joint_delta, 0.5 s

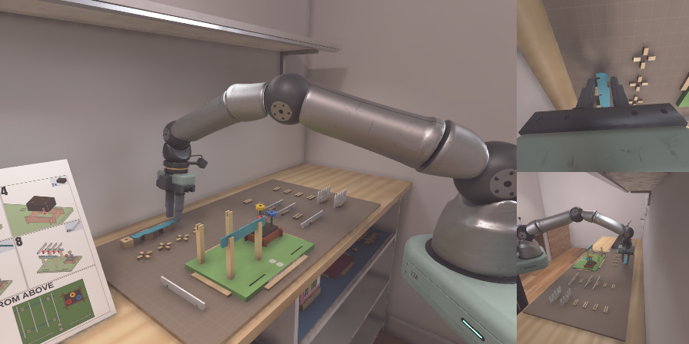R joints 24 66 -30 51 39 69 85, 630 -384 851, 10 12 -99, -69 73 1, 26. Torso joints 502. Base. Camera 521 447 1202, -15 -95 -27, -99 15 0

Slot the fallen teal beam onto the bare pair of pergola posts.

R448538463424459532598500 B500500500
